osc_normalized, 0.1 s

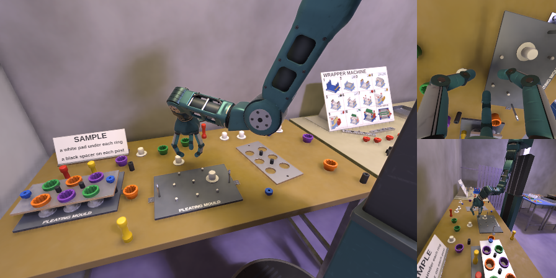R 471 125 91, -1 0 -100, -80 61 0, 48, tips 0 -33 152, 28 16 153, -28 16 152. Base. Camera -123 413 511, 74 -47 -49, -55 -83 -3

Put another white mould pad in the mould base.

[0.120, 0.038, -0.056, -0.003, -0.001, 0.130, 0.34, 0.000, 0.000, 0.000, 0.000, 0.000, 0.000, 0.000, 0.000, 0.000, 0.000, 0.000, 0.000]
